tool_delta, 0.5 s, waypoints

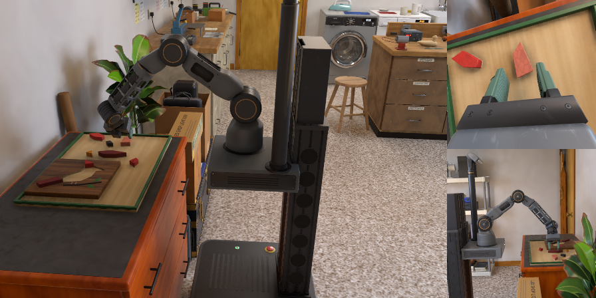R -398 681 1661, 6 71 70, 99 4 -13, 50. Base. Camera 755, 1 41 91, 100 -1 0

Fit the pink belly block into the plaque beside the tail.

R503502508502502493500 B500500500
